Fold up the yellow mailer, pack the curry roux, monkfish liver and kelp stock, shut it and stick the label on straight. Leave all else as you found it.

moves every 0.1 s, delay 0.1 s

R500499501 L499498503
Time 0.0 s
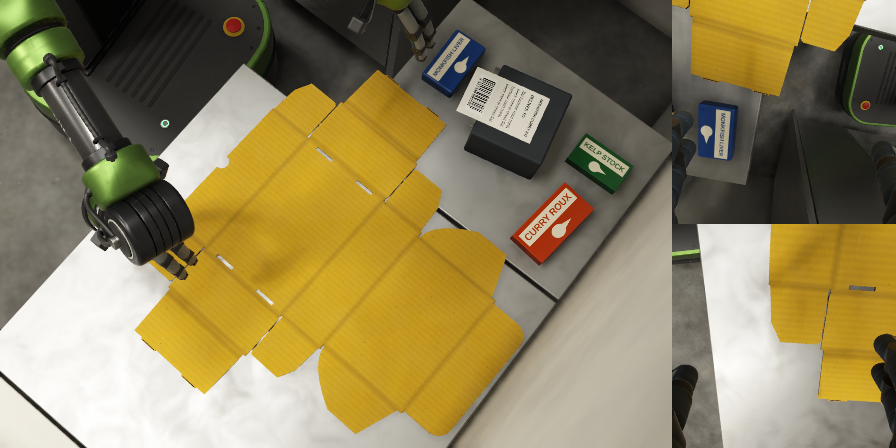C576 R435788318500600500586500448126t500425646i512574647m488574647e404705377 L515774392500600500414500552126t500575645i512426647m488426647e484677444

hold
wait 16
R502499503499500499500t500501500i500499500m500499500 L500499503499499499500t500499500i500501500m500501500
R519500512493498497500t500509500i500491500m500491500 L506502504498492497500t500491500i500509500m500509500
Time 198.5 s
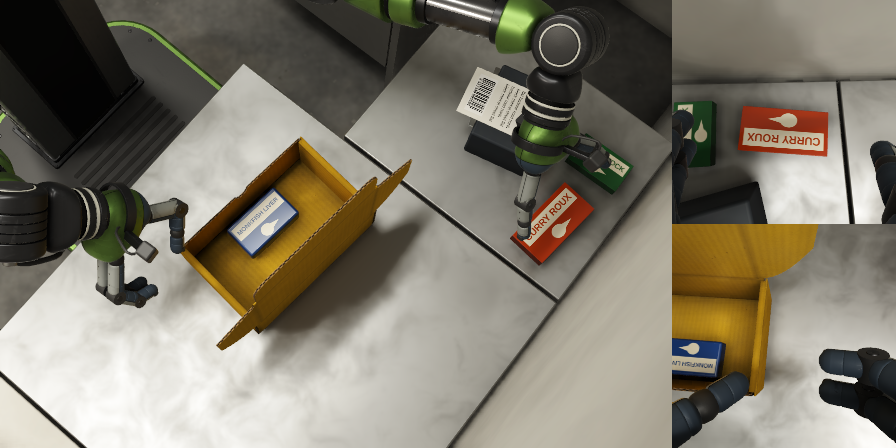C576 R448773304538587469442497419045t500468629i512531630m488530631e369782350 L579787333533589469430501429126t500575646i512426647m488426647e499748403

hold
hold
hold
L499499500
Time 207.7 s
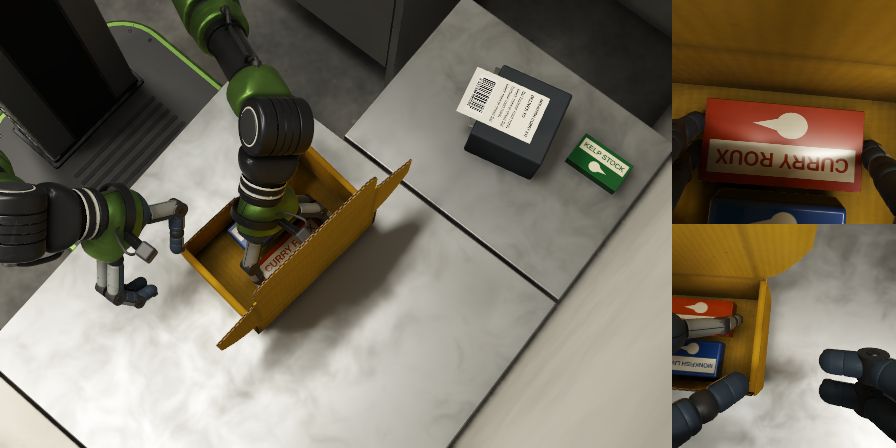C576 R448773304538587469442497419045t500468629i512531630m488530631e369782350 L486807318529591472430501429113t500565645i512435647m488435647e445780420

Lt500504500i500496500m500496500
Lt500505500i500496500m500496500
hold
hold
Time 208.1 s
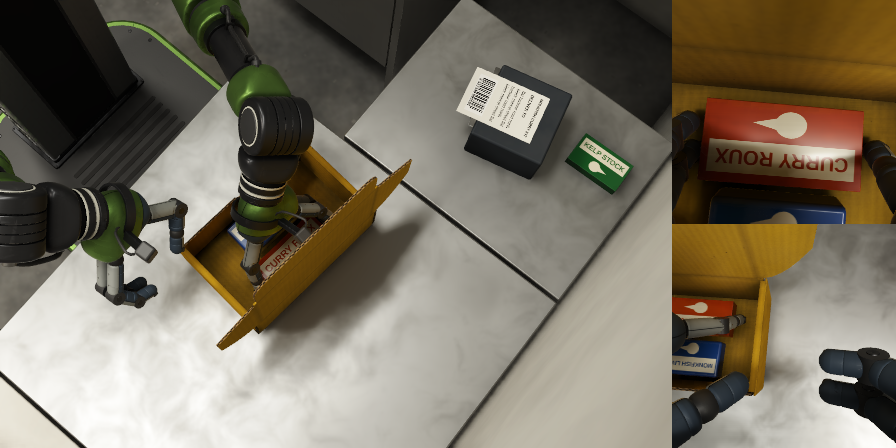C576 R447773304538587469442497419045t500468629i512531630m488530631e369782350 L486807318529591472430501429125t500571645i512430646m488430647e445780420

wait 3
L499476501495500499500t500491500i500509500m500508500
L500454502491500497500t500488500i500512500m500511500
L502436505489500496500t500488500i500512500m500510499
L507435511490500495500t500489500i500511500m500510499
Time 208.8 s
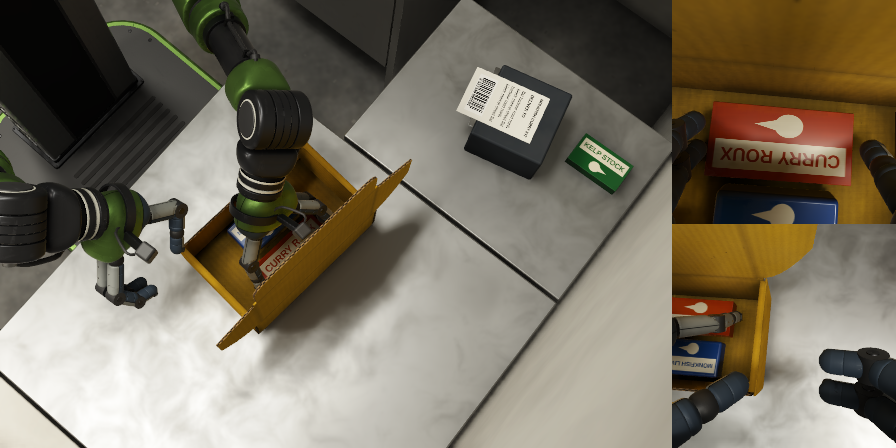C576 R448773304538587469442497419045t500468629i512531630m488530631e369782350 L486798318531589466430498429106t500562646i512439647m488438647e445780421

L520448523492499495500t500488500i500512500m500511500
L534466535493498495500t500488500i500512500m500512500
L544483545494498494500t500489500i500511500m500512500
L548492550495498494500t500498500i500502500m500502500
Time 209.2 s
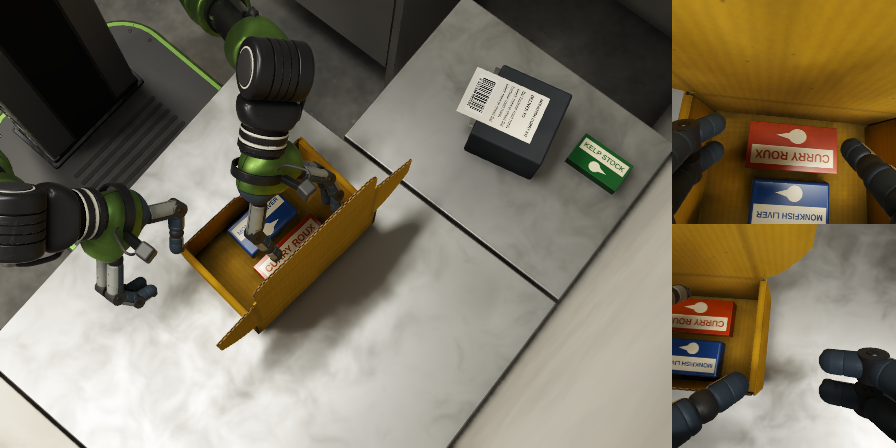C576 R447773304538587469442497419045t500468629i512531630m488530631e369782350 L492783324536584459430495429083t500550646i512451647m488449647e446780423

L549495552496498494500t500494500i500505500m500505500
L550497552497497494500t500499500i500501500m500501500
L550498552498497494500t500496500i500503500m500504500
L550498551499497493500t500499500
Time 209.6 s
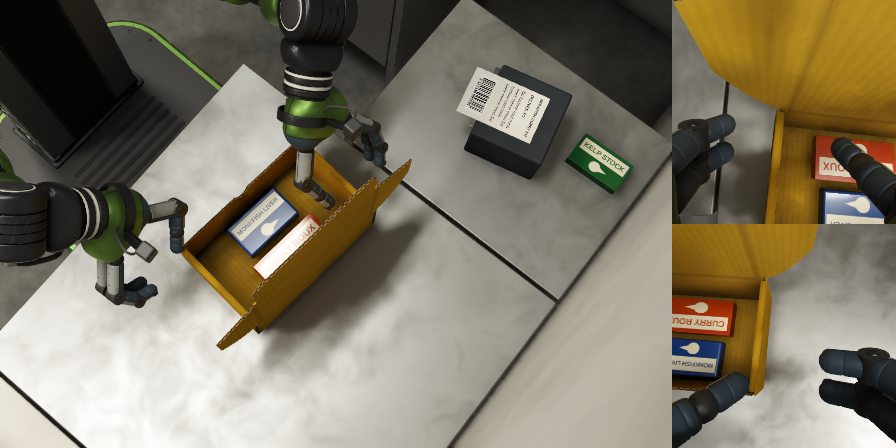C576 R448773304538587469442497419045t500468629i512531630m488530631e369782350 L510781342543579456432496427070t500544646i512457647m488456647e444782431

L550498552500497494500t500497500i500502500
L550498551501497495500t500501500i500501500
L552497550501497496500t500501500
L554497546502497496500
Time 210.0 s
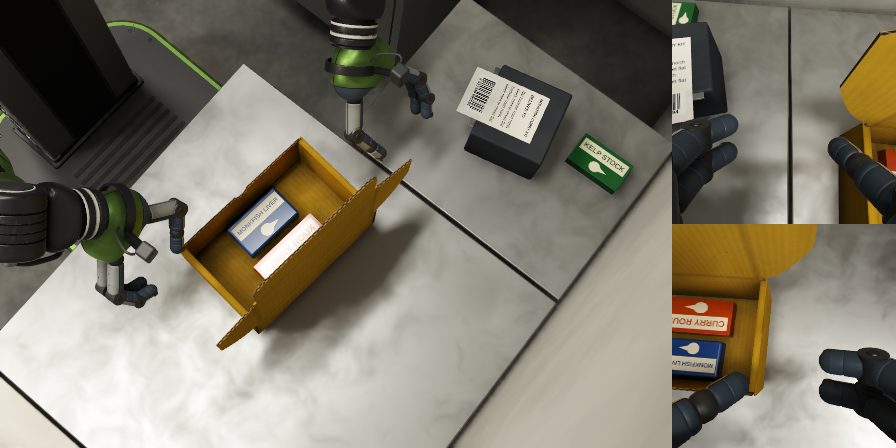C576 R448773304538587469442497419045t500468629i512531630m488530631e369782350 L526780360549576456434500425067t500542646i512458647m488458647e446781433

L559497539
L563498530503498498500
L567499516502498499500
L569499504502497500500
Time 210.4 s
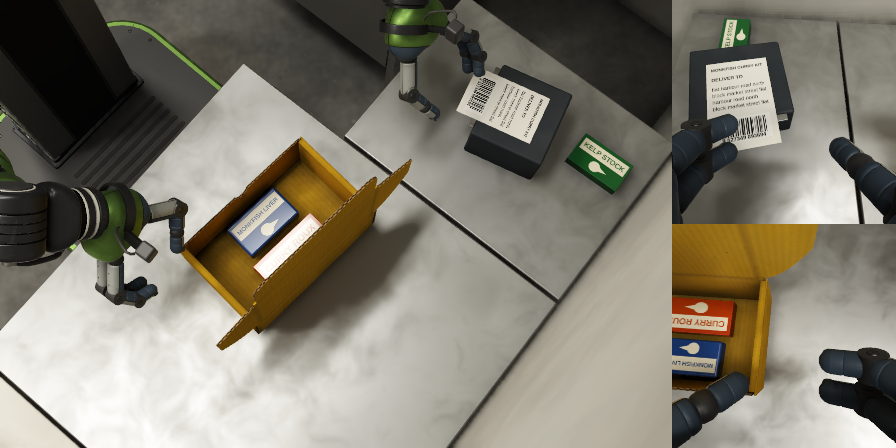C576 R448773304538587469442497419045t500468629i512531630m488530631e369782350 L546779372552575459435503424068t500543646i512458647m488458647e459779431

L568499490502497501500
L566499479502497502500
L564499471502498503500
L563499467502498503500
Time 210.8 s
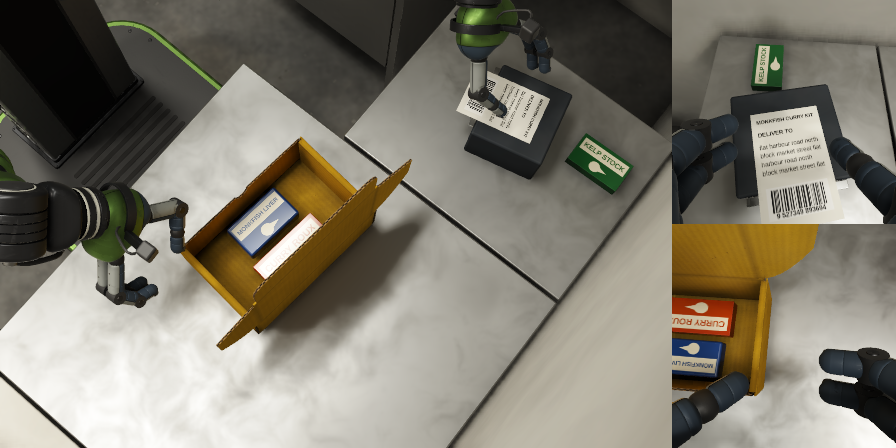C576 R448773304538587469442497419045t500468629i512531630m488530631e369782350 L566780371552577462437503422068t500543646i512458647m488458647e474774427

L562500465502498504500
L560504466502498505500
L551519470504498507500
L540532476505499509500
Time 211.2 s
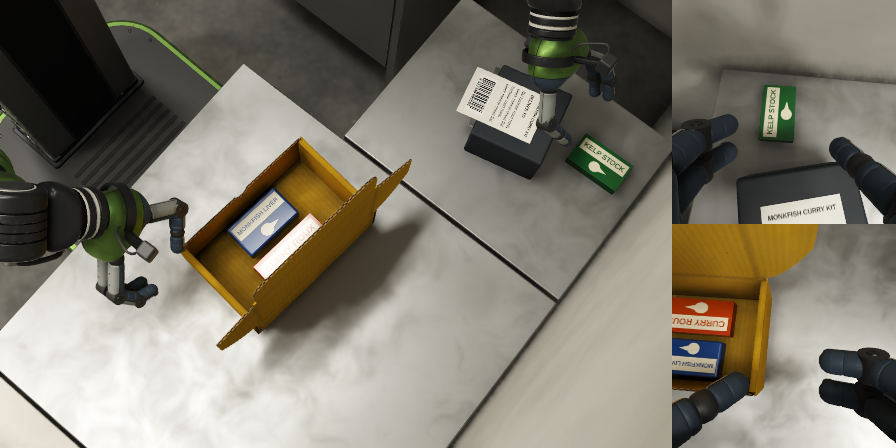C576 R448773304538587469442497419045t500468629i512531630m488530631e369782350 L590781359548581465439502421068t500543646i512458647m488458647e497757418

L523530485504499508500
L510518492
hold
hold
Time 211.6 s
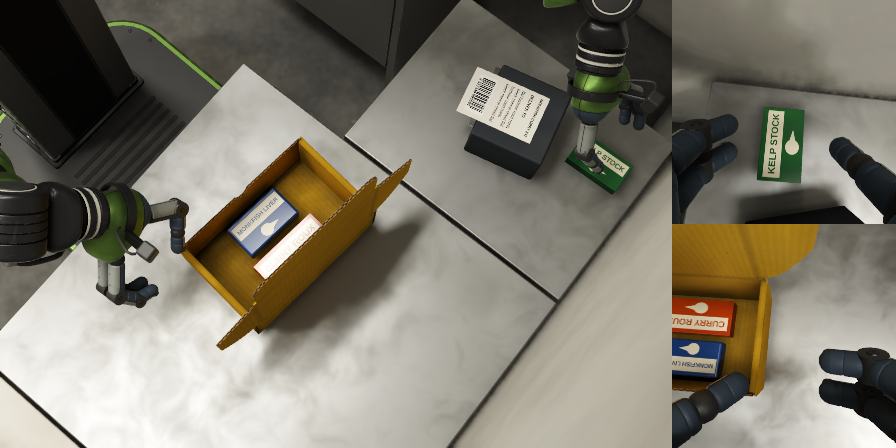C576 R448773304538587469442497419045t500468629i512531630m488530631e369782350 L598790355541586469440500420068t500543646i512458647m488458647e504749415

hold
hold
hold
hold
L498498500
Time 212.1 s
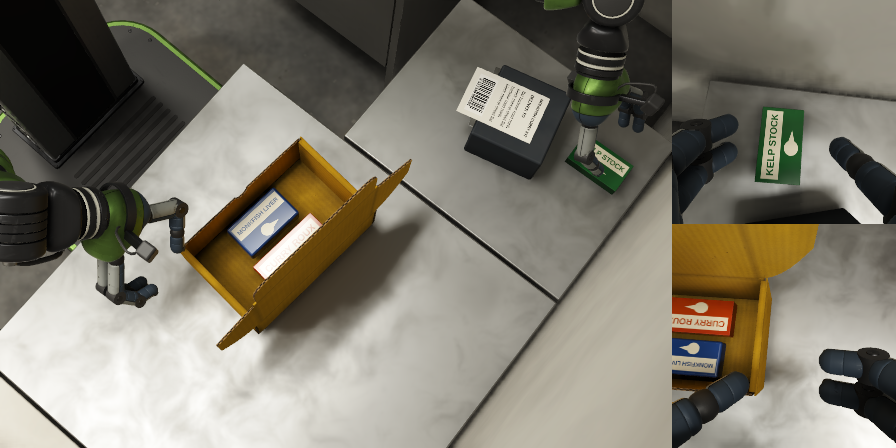C576 R448773304538587469442497419045t500468629i512531630m488530631e369782350 L598790354541586469440500420068t500543646i512458647m488458647e504749414

hold
hold
hold
L499511500
L499522500
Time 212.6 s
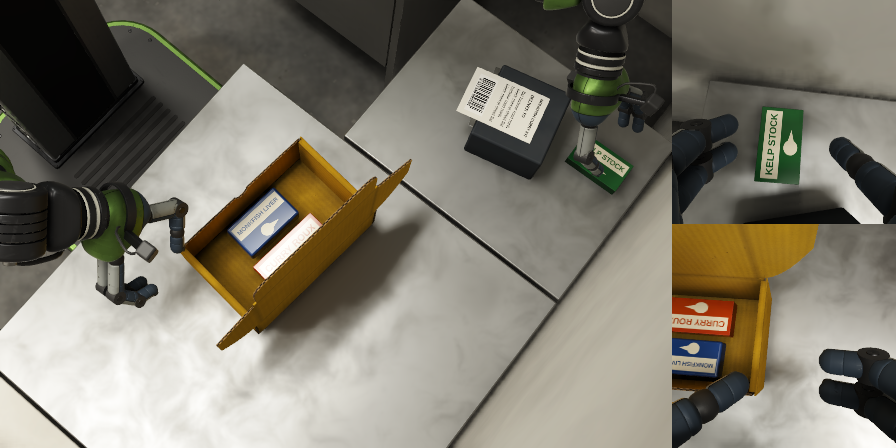C576 R448773304538587469442497419045t500468629i512531630m488530631e369782350 L598790354541586469440500420068t500543646i512458647m488458647e504749414

L499530500
L499530500
L499527500
L498523501
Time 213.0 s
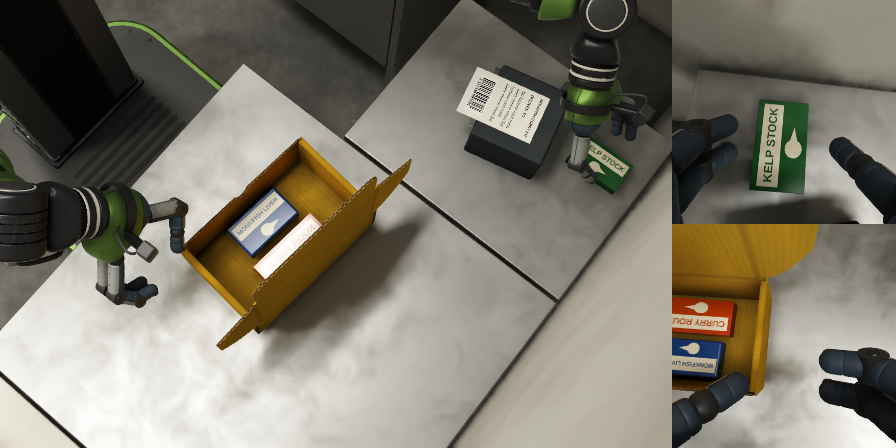C576 R448773304538587469442497419045t500468629i512531630m488530631e369782350 L598801354541586469440500420068t500543646i512458647m488458647e504749414

L498520501
L499517501
L499512500
hold
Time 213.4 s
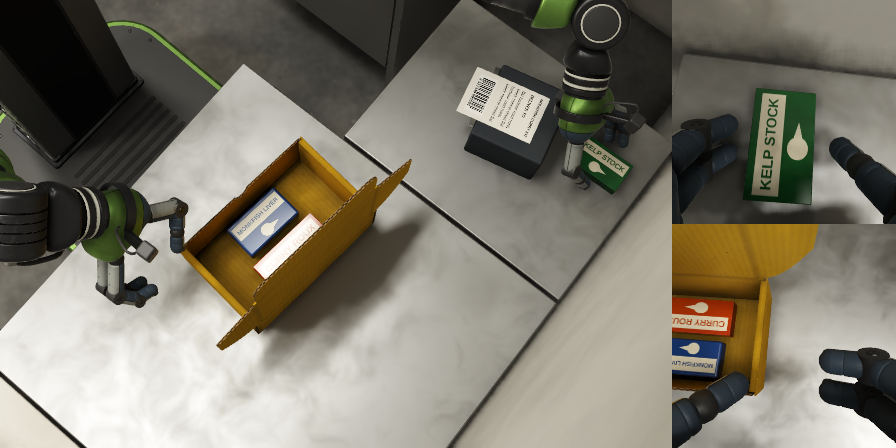C576 R448773304538587469442497419045t500468629i512531630m488530631e369782350 L598807354541586469440500420068t500543646i512458647m488458647e505748414

hold
L498500500500501500500t500496500i500504500m500504500
Lt500495500i500505500m500505500
Li500505500
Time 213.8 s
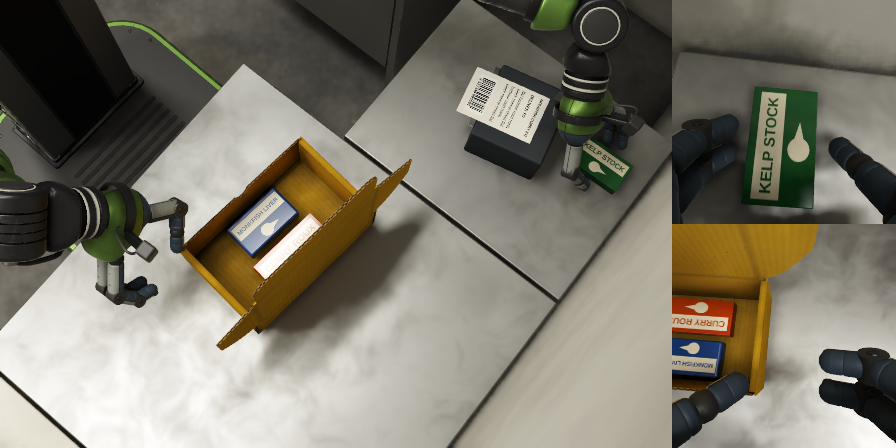C576 R448773304538587469442497419045t500468629i512531630m488530631e369782350 L598807354541586469439500421064t500540646i512461647m488459647e505748414

L499500501500500500500t500495500i500505500m500505500
Lt500495500i500505500m500505500
Lt500495500i500505500m500505500
Lt500495500i500505500m500505500
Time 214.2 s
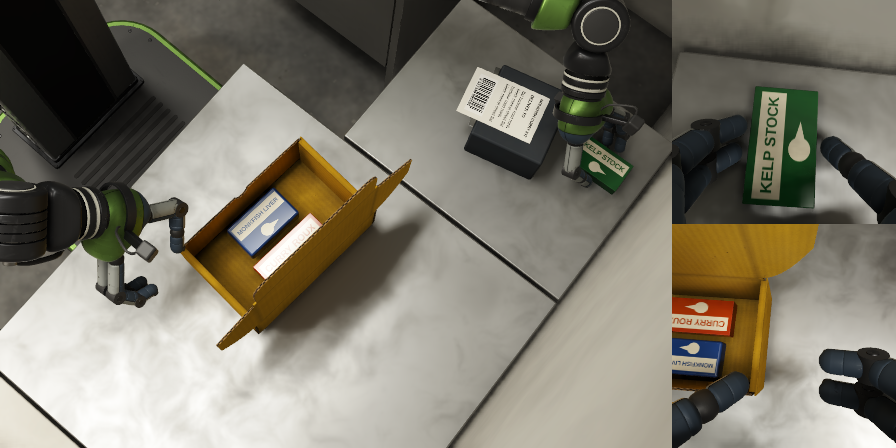C576 R448773304538587469442497419045t500468629i512531630m488530631e369782350 L598807354541586469439500421054t500535646i512466647m488462647e505748414

Lt500495500i500505500m500505500
Lt500495500i500505500m500505500
Lt500499500i500501500m500505500
Lm500505500
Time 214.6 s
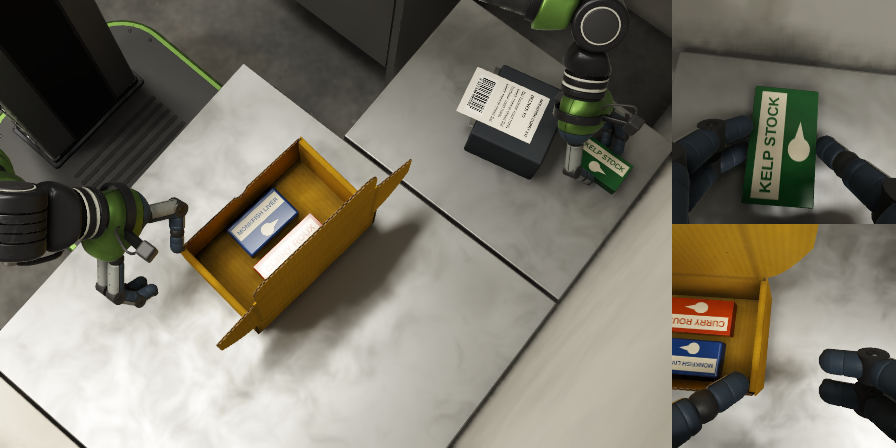C576 R448773304538587469442497419045t500468629i512531630m488530631e369782350 L598807354541586469439500421047t500532646i512468647m488466647e505748414

Lt500501500m500505500
Lm500505500
Lt500498499i500502499m500501500
Lt500493498i500504499m500502499
Lt500490498i500506499m500505499
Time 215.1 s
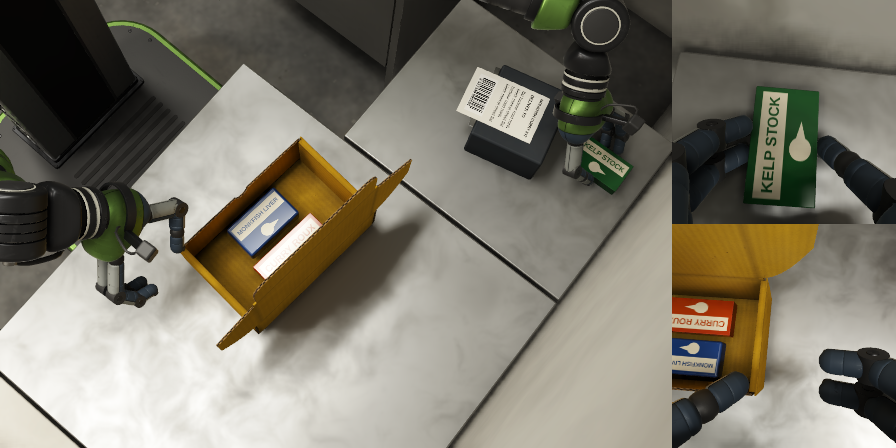C576 R448773304538587469442497419045t500468629i512531630m488530631e369782350 L598807354541586469439500421047t500532646i512469647m488468647e505748414

Lt500490498i500507499m500507499
hold
Li500508499
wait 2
L499478500
L498456500
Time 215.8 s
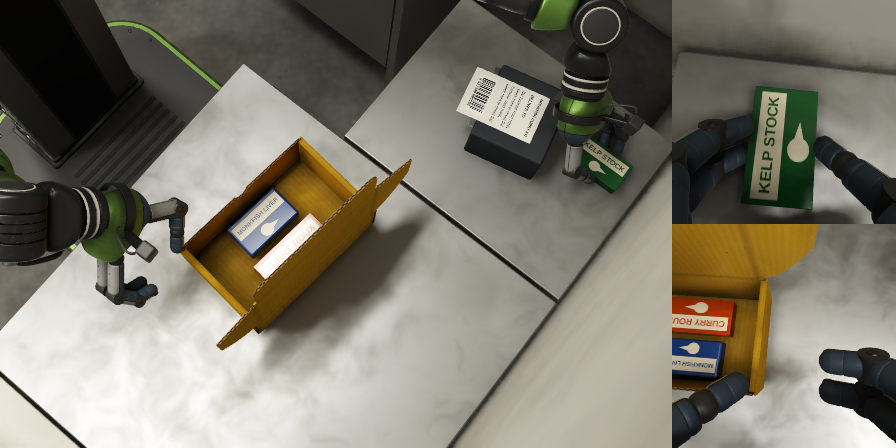C576 R448773304538587469442497419045t500468629i512531630m488530631e369782350 L598807354541586469439500421044t500530645i512470647m488468646e505748414

L497437500m500508499
L492434501t500492498i500504499m500510498
L477444504
L460459506500501500500
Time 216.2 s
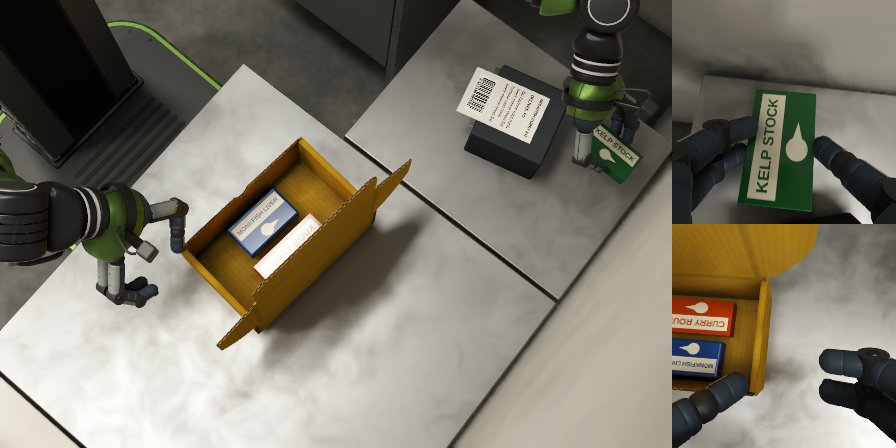C576 R448773304538587469442497419045t500468629i512531630m488530631e369782350 L597789354541586469439500421042t500529645i512473646m488467647e503750415

L444476508500502500500
L436487509
L432494510500502500500
L431497510500502500500
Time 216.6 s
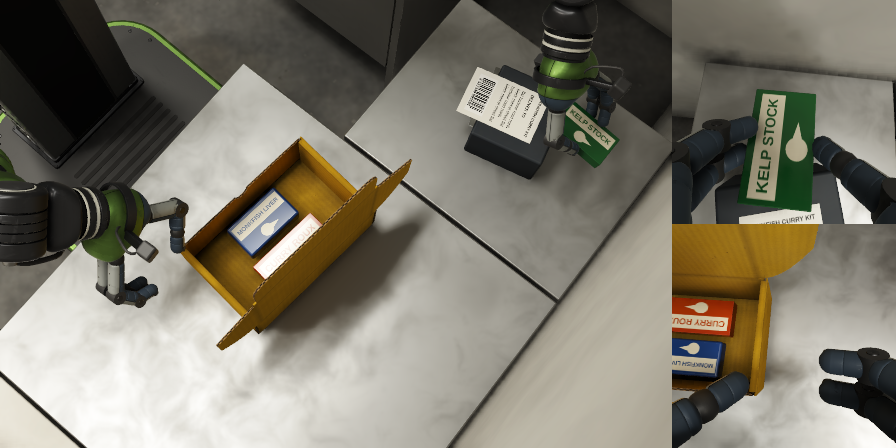C576 R448773304538587469442497419045t500468629i512531630m488530631e369782350 L580781357541585468438500421042t500529645i512473646m488467647e490763418

L431498510
L431499510500502501500
L431499510500502501500
L432498510500502501500
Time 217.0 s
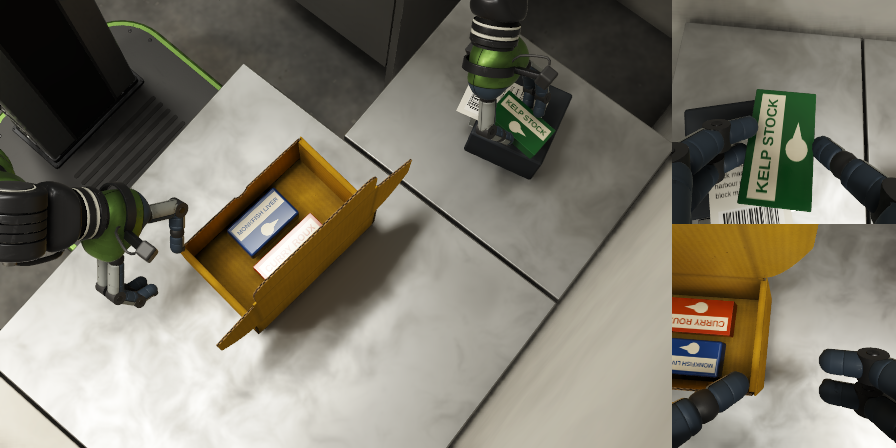C576 R448773304538587469442497419045t500468629i512531630m488530631e369782350 L557780359540585467437500423042t500529645i512473646m488467647e474773422

L432498509500502500500
L432498507500502500500
L431499503500502500500
L431499498500502501500
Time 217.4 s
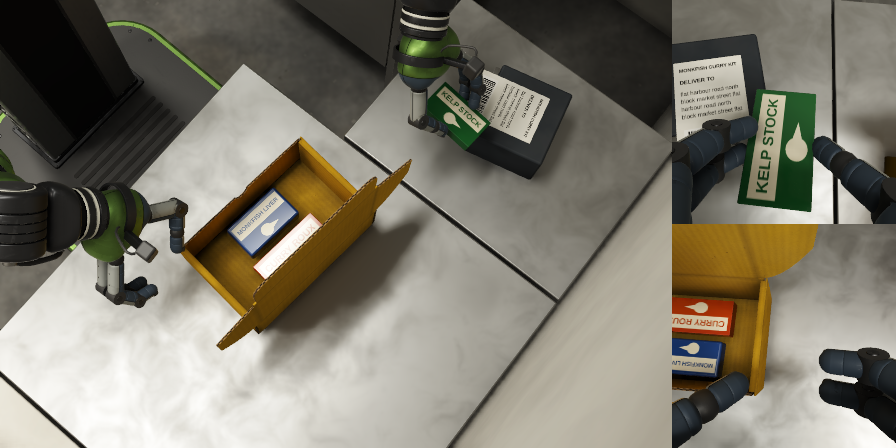C576 R448773304538587469442497419045t500468629i512531630m488530631e369782350 L535779362540585466435500424042t500529645i512473646m488467647e458779427

L433500489500502501500
L436500481500503501500
L440501472
L444502465500502500500
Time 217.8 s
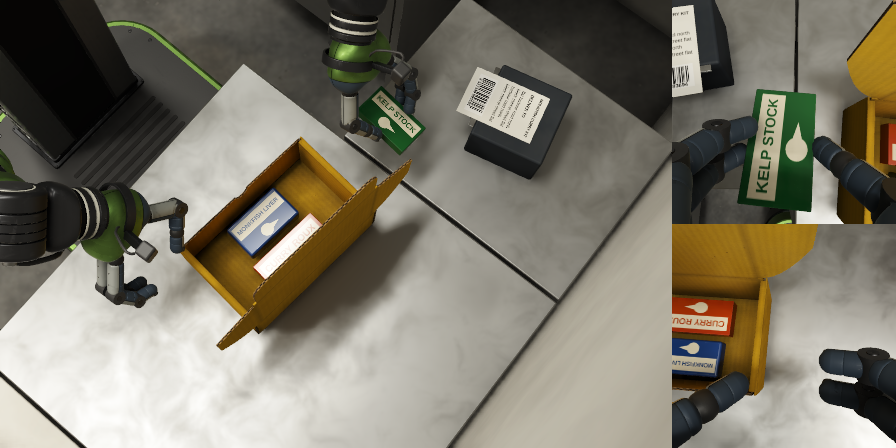C576 R448773304538587469442497419045t500468629i512531630m488530631e369782350 L516779358539586466434500425042t500529645i512473646m488467647e448781430

L448503458500502500500
L452503453
L455503450499502500500
L456503448499502500500
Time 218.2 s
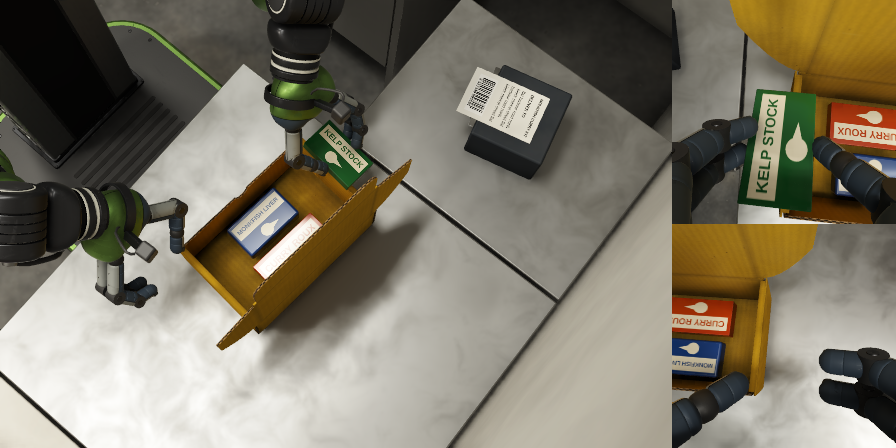C576 R448773304538587469442497419045t500468629i512531630m488530631e369782350 L497781343538586466432501427042t500529645i512473646m488467647e443781429

L457502448499503500500
L459502450
L470501465
L483501481
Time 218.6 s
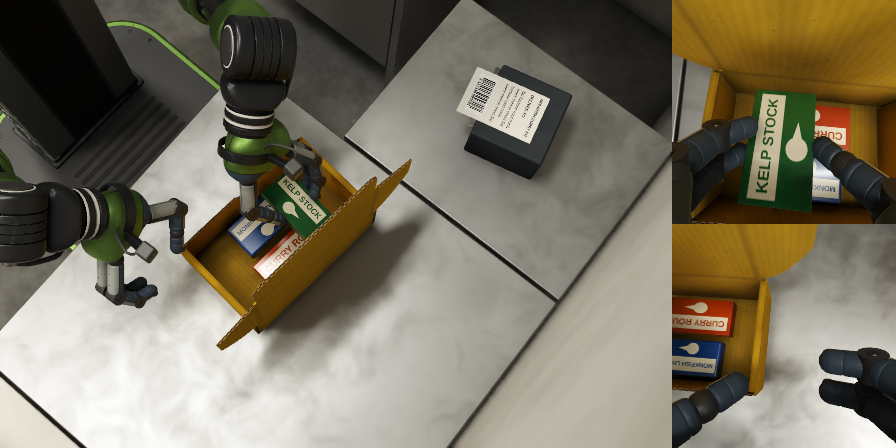C576 R448773304538587469442497419045t500468629i512531630m488530631e369782350 L485782327538586465431501428042t500529645i512473646m488467647e443781424

hold
hold
hold
hold
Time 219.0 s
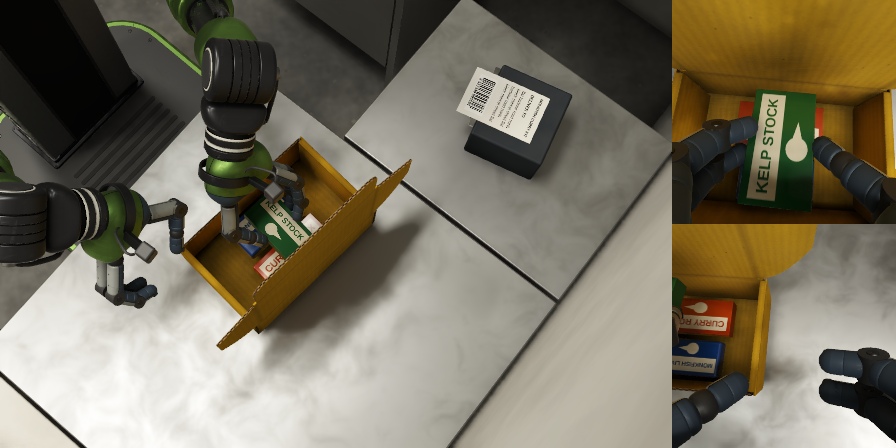C576 R447773304538587469442497419045t500468629i512531630m488530631e369782350 L481782322537586464430501428042t500529645i512473646m488467647e443780421

hold
hold
L501499502
hold
hold
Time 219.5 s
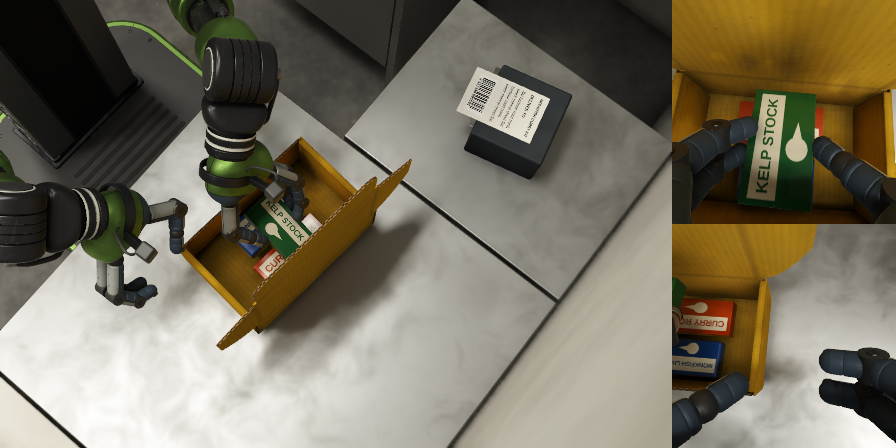C576 R447773304538587469442497419045t500468629i512531630m488530631e369782350 L482782322537586464430500428042t500529645i512473646m488467647e443780422

hold
hold
L500516501
L501532501500501500500
L501540501
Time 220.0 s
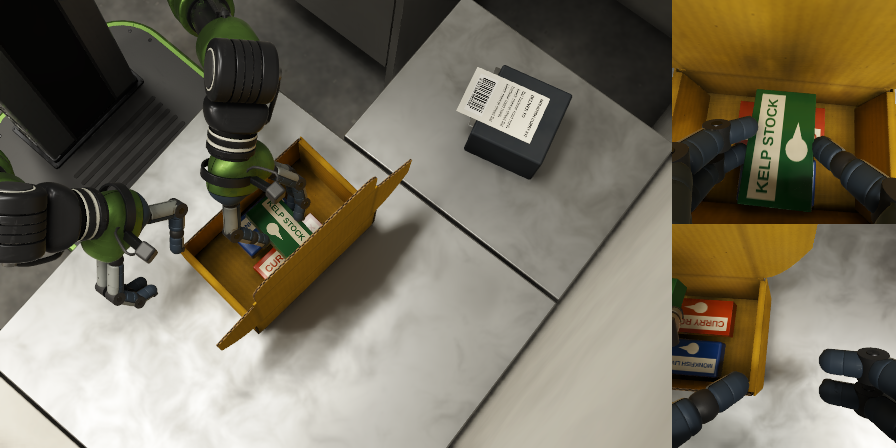C576 R447773304538587469442497419045t500468629i512531630m488530631e369782350 L482786322537586464430501429042t500529645i512473646m488467647e443781424

L500536501
L500528501
L499522501t500493499m500511497
L500518501
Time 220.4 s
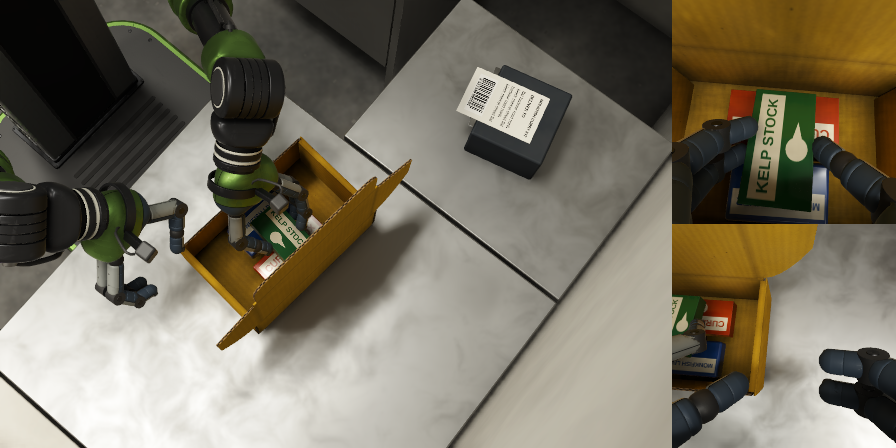C576 R447773304538587469442497419045t500468629i512531630m488530631e369782350 L482797322537586464430500429042t500529645i512473646m488467647e441781428

L500515501
L500510501
hold
hold
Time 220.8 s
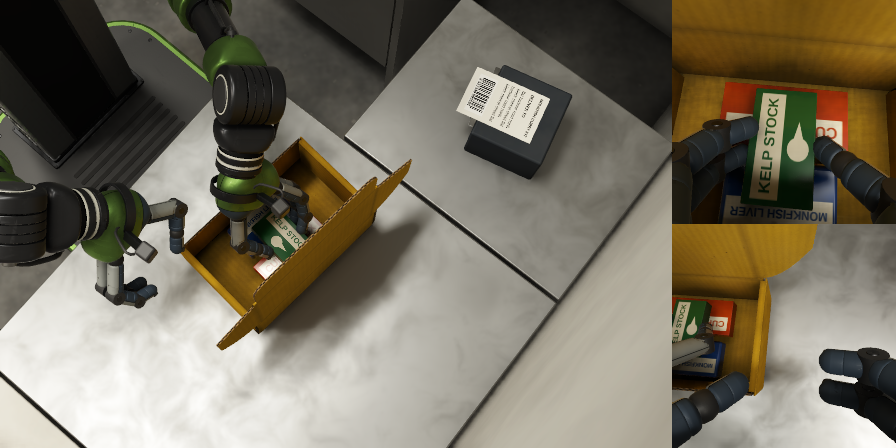C576 R447773304538587469442497419045t500468629i512531630m488530631e369782350 L482801323537585464430500429042t500530645i512473646m488468646e440782429

hold
Lt500496499i500501500m500505499
Lt500499500i500500501m500500501
Lt500502500i500498500m500498500
Lt500503500i500497500m500497500
Lt500504500i500495500m500497499
Lt500507500i500490501m500494500
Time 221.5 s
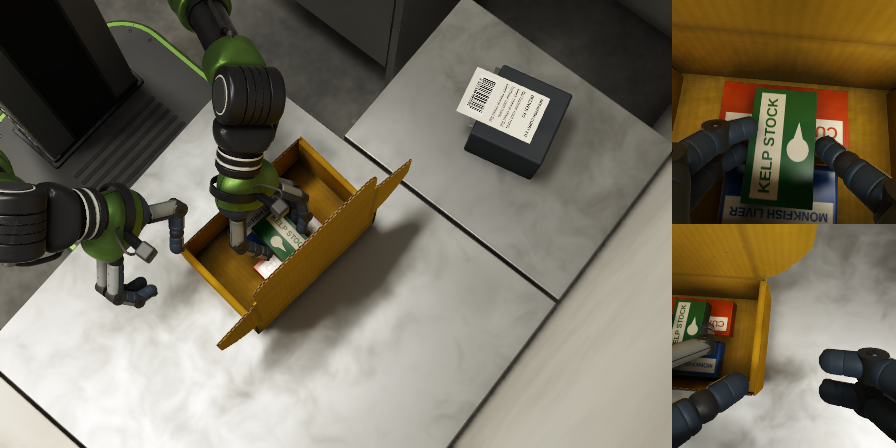C576 R447773304538587469442497419045t500468629i512531630m488530631e369782350 L482801322537585464429501429046t500532645i512472645m488465647e440782429

Li500488501m500496500
Li500488501
Li500494500m500501500
Li500499500m500501500
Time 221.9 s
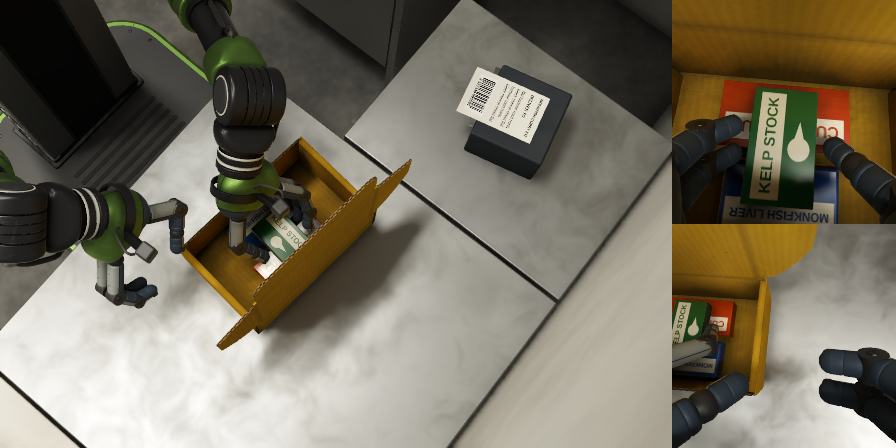C576 R448773304538587469442497419045t500468629i512531630m488530631e369782350 L482801323537586464430500429061t500538645i512460646m488461646e440782429

Li500502500
hold
Li500502500
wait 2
R500498501 L499498501
R500495501e500496500 L499495501e500496500
R500490501e499491500 L499491501e500491500
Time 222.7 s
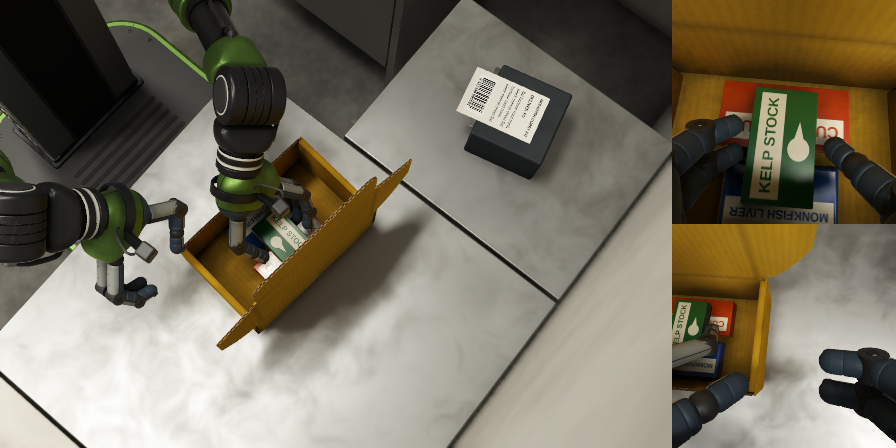C576 R448772304538587469442497419045t500468629i512531630m488530631e370782349 L482801323537586464430500429060t500539645i512462646m488462646e440781429

R499485501e499485501 L500485500e500485500
R499480501e499480501 L500480501e500479499
R499474501e500476500 L500474501e501475499
R499469501e502473498 L499469501e501473498
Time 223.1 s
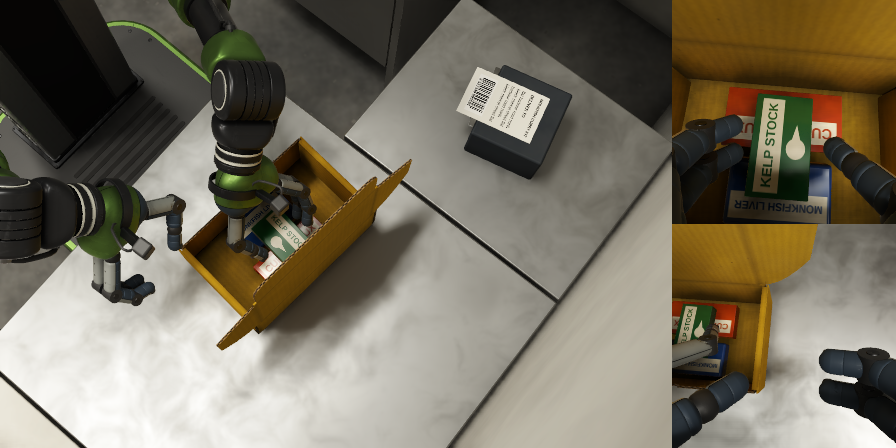C576 R448767304538587469442497419045t500468629i512531630m488530631e369778350 L482796323537586464430500429060t500539645i512462646m488462646e440778429

R500466501e504472496 L499466501e501472497
R500468501e502472498 L499468500e501472498
R500469500e501472499 L500469501e501472498
R500470500e500472500 L500471501e500472499
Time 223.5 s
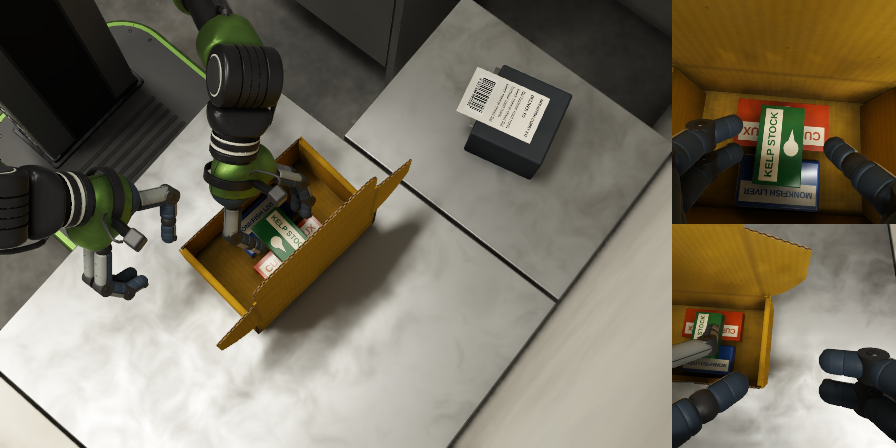C576 R448756304538587469442497419045t500468629i512531630m488530631e370767349 L482784322537586464430500429060t500539645i512462646m488462646e440766429

R499470501e500472500 L500471501e500472499
R499471501e500472500 L499471501e500472499
R499472501e499472501 L499472501e500472500
R500472501e499472501 L499472501e500472500
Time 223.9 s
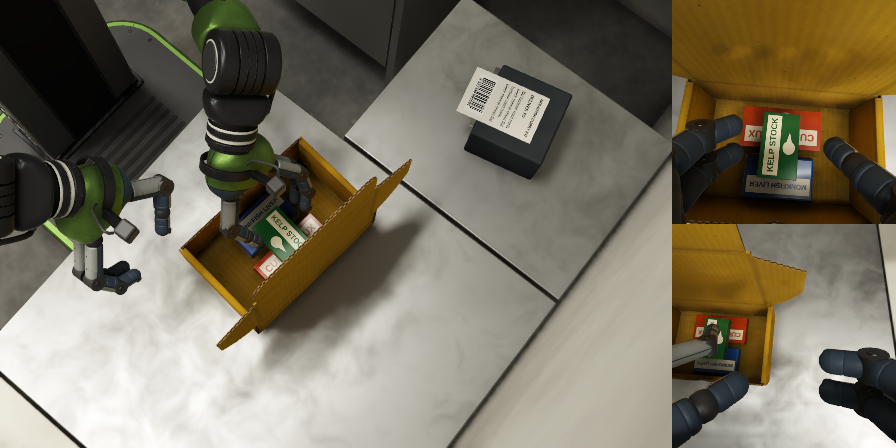C576 R447747304538587469442497419045t500468629i512531630m488530631e370760349 L482776322537586464430500429060t500539645i512462646m488462646e440759429

R500471501e500472500 L500471501e500472499
R500472501e500472500 L500472501e500472499
R499471501e500472500 L500471501e500472499
R499472501e499472501 L499472501e500472500
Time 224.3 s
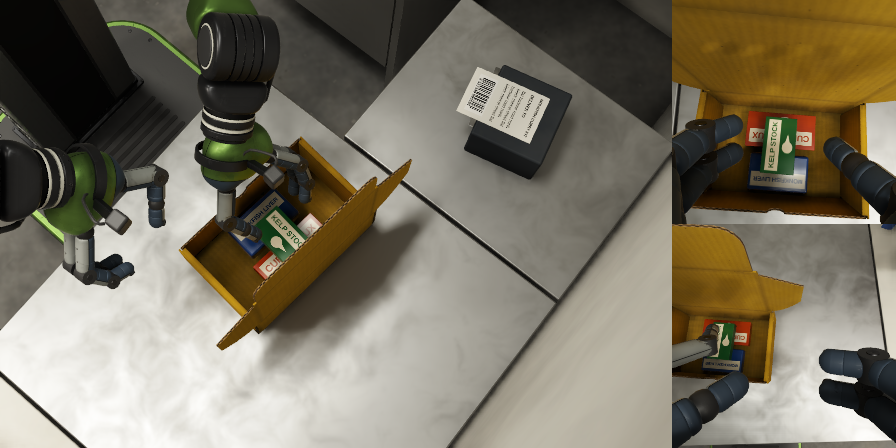C576 R448738304538587469442497419045t500468629i512531630m488530631e370750349 L482767323537586464430500429060t500539645i512462646m488462646e440750429

R499471501e499472501 L499472501e500472500
R500471501e500472500 L499471501e500472500
R500471501e500472500 L500471501e500472499
R500472501e500472500 L500471501e500472499
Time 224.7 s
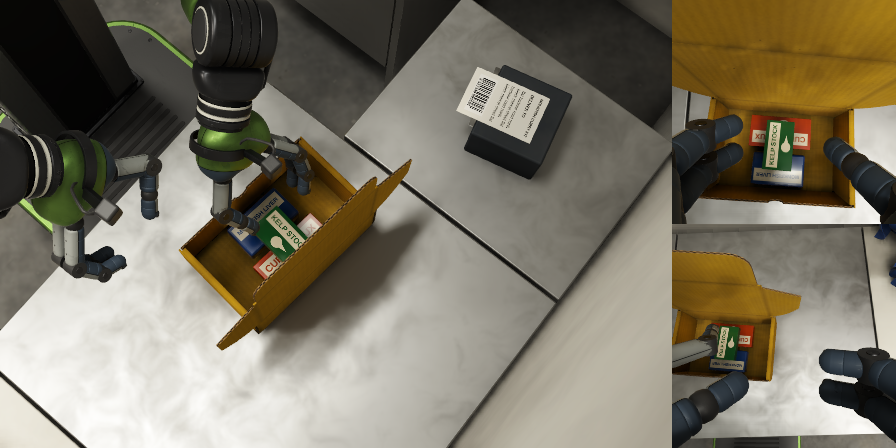C576 R447729304538587469442497419045t500468629i512531630m488530631e370741349 L482757323537586464430500429060t500539645i512462646m488462646e440741429

R499471501e500472500 L500471501e500472499
R499471501e500472500 L499471501e500472499
R499471501e500472500 L499471501e500472499
R500471501e500472500 L499471501e500472499
